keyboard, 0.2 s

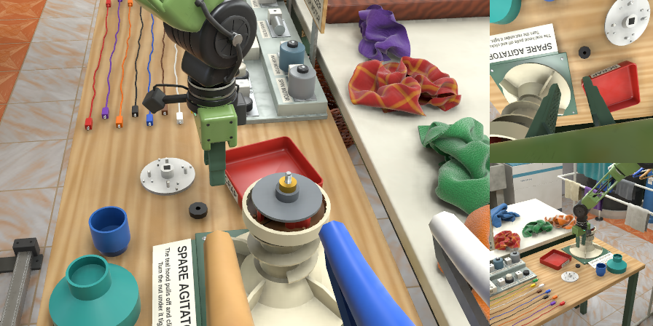R -41 539 633, 0 100 1, -21 -1 98, 39. Camera 665, 1 64 77, 100 -1 0

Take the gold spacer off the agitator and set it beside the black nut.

> d17 r42 s19 q3
